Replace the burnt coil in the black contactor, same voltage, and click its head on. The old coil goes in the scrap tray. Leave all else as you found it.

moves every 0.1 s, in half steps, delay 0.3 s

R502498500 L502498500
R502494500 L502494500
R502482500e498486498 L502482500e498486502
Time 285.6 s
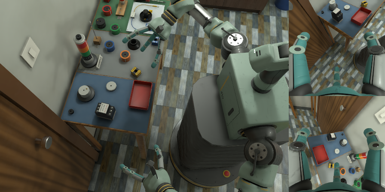C565 R489694391434553447439502579142t500418647i571541647m429541647e535706477 L491725285455566560561473575142t500582647i571459647m429459647e557729212

R502466500e498470500 L502466500e498470502
R502448500e500452500 L502448500e498450502
R504434500e498440498 L504434500e496440500
R504428500e494436496 L504428500e492436500
R504434500e494442496 L502434500e492442502
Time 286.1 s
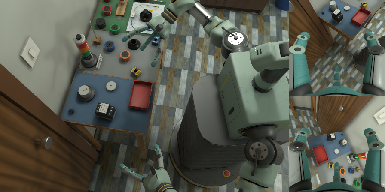C565 R489691391434553447439502579142t500418647i571541647m429541647e535704476 L490722285455566560561473575142t500582647i571459647m429459647e557727212

R502440500e496446498 L502442500e496446502
R502444500e498448498 L502444502e498446502
R502442500e500446500 L502440502e498444502
R504438500e500442500 L502438502e498440502
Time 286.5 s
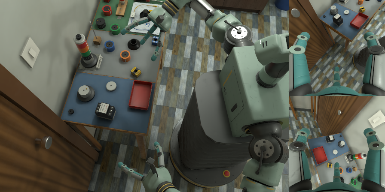C565 R489680391434553447439502579142t500418647i571541647m429541647e534692476 L491711285455567560561473575142t500582647i571459647m429459647e557715212

R504438500e500442500 L502438500e498440502
R502440500e500444500 L502442500e500442500
R502452500e502452502 L502452500e504450500
R502468500e504466502 L502466500e504464500
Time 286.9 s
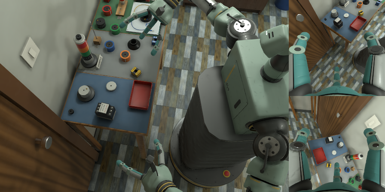C565 R489670391434553447439502579142t500418647i571541647m429541647e534682476 L490701285455566560561473575142t500582647i571459647m429459647e556706212

L504482500e502482502
hold
R502496502
hold
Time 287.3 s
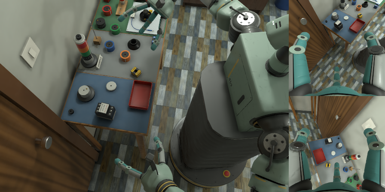C565 R489664391434553447439502579142t500418647i571541647m429541647e535676477 L490695285455566560561473575142t500582647i571459647m429459647e557699211

hold
hold
B500499501
B499495507
B498488518
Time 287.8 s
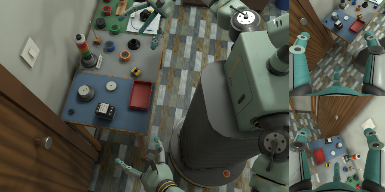C565 R489664391434553447439502579142t500418647i571541647m429541647e535676477 L491695285455567560561473575142t500582647i571459647m429459647e558699212

B497479532
B496470544
B495462555
B495455565
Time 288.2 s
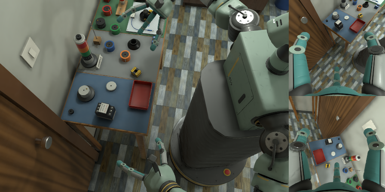C565 R488664389435553445436502577142t500418647i571541647m429541647e533676477 L493696283454566559558473577142t500582647i571459647m429459647e560699213

B495450573
B495446578
B494444582
B494443584
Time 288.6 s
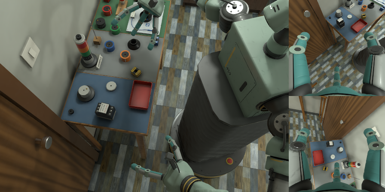C565 R482664388447553434423502564142t500418647i571541647m429541647e509676482 L507695284443566549543473586142t500582647i571459647m429459647e587699227

R502498502 B494444583
B495446580
B495449575
B495454568
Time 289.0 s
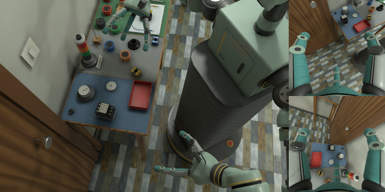C565 R476664383461553425412502547142t500418647i571541647m429541647e487676480 L521695287435566536525473593142t500582647i571459647m429459647e609699244

B495460559
B496467548
B497475537
B498484524
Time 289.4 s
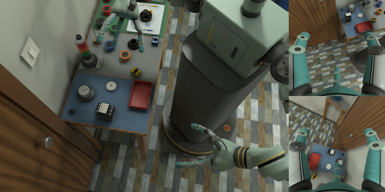C565 R470664377479553418404502526142t500418647i571541647m429541647e456676473 L535695293428567521503473596142t500582647i571459647m429459647e633699275

B499492512
hold
hold
hold
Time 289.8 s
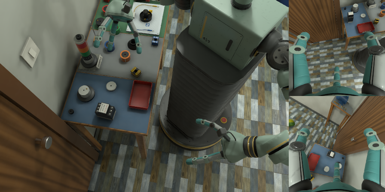C565 R469664375485553417402502519142t500418647i571541647m429541647e447675468 L540695296427567515496473596142t500582647i571459647m429459647e639699285

hold
hold
Lt500496500i494503500m506503500
Li488507502m512507502
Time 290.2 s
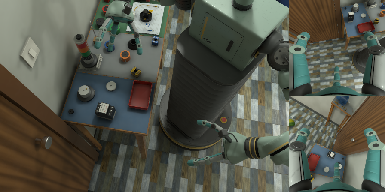C565 R470664374485553417402502519142t500418647i571541647m429541647e447675469 L541695295427566515496473596142t500582647i571459647m429459647e639699285

Li469518506m531518506
Li470518503m530518503
Li471517501m529517501
Li474515497m526515497
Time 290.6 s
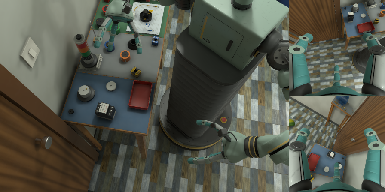C565 R469664374485553417402502519142t500418647i571541647m429541647e447675469 L540695296427567515496473596124t500578647i557467649m443467649e639699285

Li477513497m523513497
Li480511496m520511496
hold
Lt500501500
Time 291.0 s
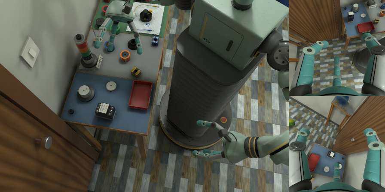C565 R469664374485553417402502519142t500418647i571541647m429541647e447675469 L541695296427566515496473596076t500578647i526485650m474485650e639699285

hold
hold
hold
hold
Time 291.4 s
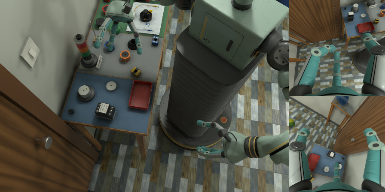C565 R469664374485553417402502519142t500418647i571541647m429541647e447675469 L541695296427566515496473596053t500579647i510494647m490494647e639699285

L504496504
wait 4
Rt500507500i512507493m506496500
Ri523513484
Rt500507500i524514481m507496500
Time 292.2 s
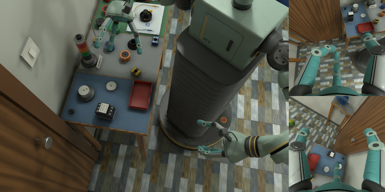C565 R469664374485553417402502519142t500418647i571541647m429541647e447675469 L541695296427566515496473596053t500579647i510494647m490494647e639699285

Rt500508500m509495500
Rt500509500m509495499
Rt500509500i503502497
Rm503499500
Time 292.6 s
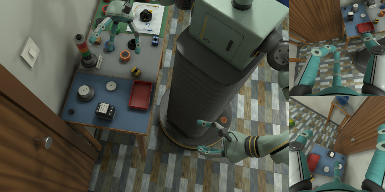C565 R469664374485553417402502519142t500428647i594554630m439535647e447675469 L541695296427567515496473596053t500579647i510494647m490494647e639699285

Rt500504499
hold
hold
Rt500499501
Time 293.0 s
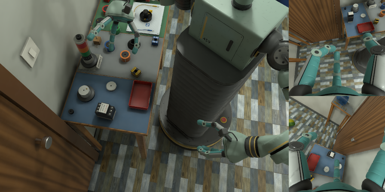C565 R469664374485553417402502519142t500438646i597556627m445532647e447675469 L541695296427567515496473596053t500579647i510494647m490494647e639699285

Rt500499501
R504496502
R504496504t500499500
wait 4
R500488488498492504500 L482496514502500502500
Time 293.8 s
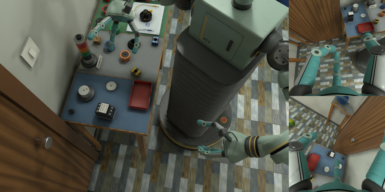C565 R470664374485553417402502519142t500436647i597556627m445532647e447675469 L541695296427566515496473596053t500579647i510494647m490494647e639699285

R496482474496482508500 L458498526506500506500
R492492454492470514500 L424516547508500508500
R483510442488464518500 L401536559510500508500
R477534440482464520500 L385556569508500508500
R472552444480468520500 L379566575506502508500e384572517
